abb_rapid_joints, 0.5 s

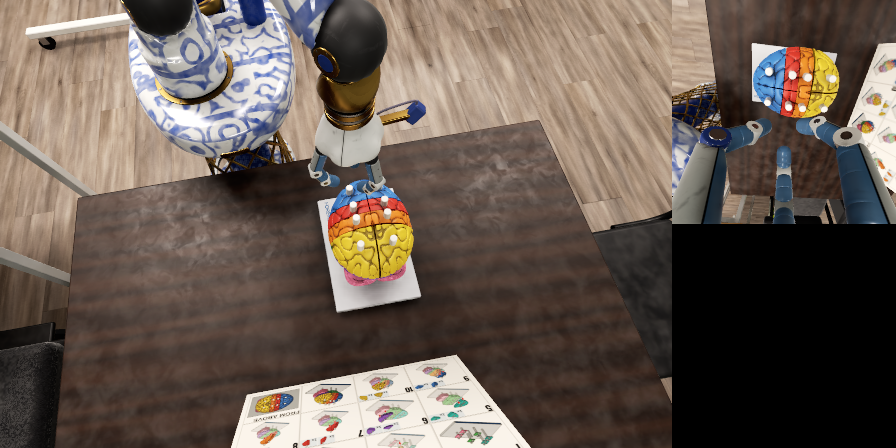R joints -22 18 12 107 -5 55 66, 423 224 1041, 1 0 -100, 87 -50 1, 34, tips 0 -25 146, 21 12 147, -21 12 147. Torso joints 572. Base. Camera 709 138 1566, -38 8 -92, 27 96 -3
MoveAbsJ [-21.8,17.6,11.9,106.7,-4.6,55.4,65.6], vmax, fine, tool0;
g_MoveTo 33.5;
Set_thumb [0.0,-24.8,146.3];
Set_index [21.5,12.3,146.8];
Set_middle [-21.5,12.4,146.7];
Set_torso [572.3];
Set_base [0.0,0.0,0.0];

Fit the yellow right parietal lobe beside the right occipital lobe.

MoveAbsJ [-21.1,15.1,12.1,110.2,-3.6,54.8,64.7], vmax, fine, tool0;
g_MoveTo 33.9;
Set_index [21.5,12.4,146.8];
Set_middle [-22.0,12.6,146.8];
Set_base [0.0,-0.2,0.0];
